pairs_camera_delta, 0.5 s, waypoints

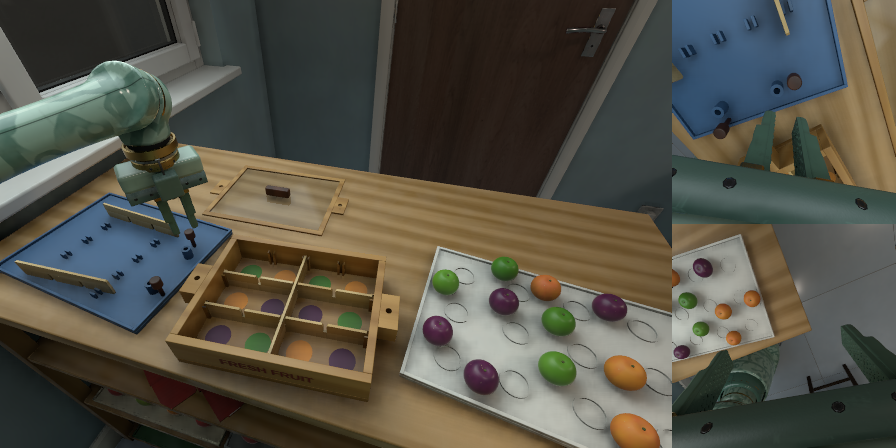R 530 33 195, 0 75 66, 90 29 -33, 110. L -259 -2 552, 1 75 66, 83 -37 42, 19. Base. Head 26 41. Camera 456, 0 -75 -66

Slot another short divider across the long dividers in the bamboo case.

R: position x=+0 y=+0 z=+0 | L: position x=-141 y=-40 z=+85 rotation rx=+0.1 ry=-26.1 rz=-22.4 | base forward=+0 left=+0 turn_left=+0.0
